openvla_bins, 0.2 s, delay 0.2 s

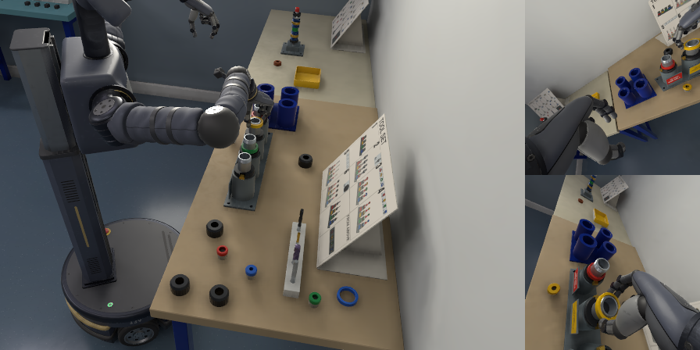R -23 -184 1415, -6 75 65, 67 -46 59, 46, tips 16 15 124, 24 75 126, 6 75 126, -10 43 56, -22 42 51. L -221 -528 1585, -6 76 65, -100 -1 -8, 46, tips 15 -16 124, 24 -77 125, 6 -78 125, -10 -40 66, -21 -39 59. Base. Camera 937, 6 -76 -65

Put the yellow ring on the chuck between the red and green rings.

128 133 132 128 128 128 82 128 128 128 128 128 128 128 128 128 128 128 128 128 128 128 128 128 128 128 128 128 124 128 128 128 128 128 128 128 128 128 128 128 128 128 128 128 128 128 128
